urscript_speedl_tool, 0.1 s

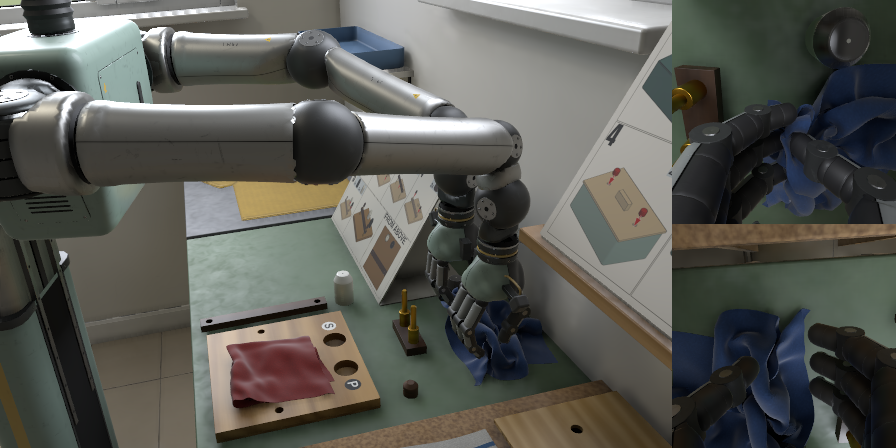R 208 588 792, -3 100 1, -97 -3 -25, 37, tips 0 -28 145, 23 26 146, 0 27 147, -23 26 147. L 175 589 916, 0 100 0, 98 0 19, 0, tips 0 13 144, 23 0 145, 0 -5 147, -23 4 144. Base. Camera 662, -2 43 90, 100 6 0

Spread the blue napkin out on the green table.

speedl(in_tool([-0.031, -0.019, 0.082, 0.00, 0.00, 0.00]), a=5) # right
rq_move(186) # right
set_thumb([0.000, 0.000, 0.000]) # right
set_index([0.000, 0.000, 0.000]) # right
set_middle([0.000, 0.000, 0.000]) # right
set_ring([0.000, 0.018, -0.002]) # right
speedl(in_tool([0.007, 0.003, 0.002, 0.00, 0.00, 0.00]), a=5) # left
rq_move(255) # left
set_thumb([0.000, 0.000, 0.000]) # left
set_index([0.000, 0.000, 0.000]) # left
set_middle([0.000, 0.000, 0.000]) # left
set_ring([0.000, 0.000, 0.000]) # left
set_base([0.000, 0.000, 0.00])
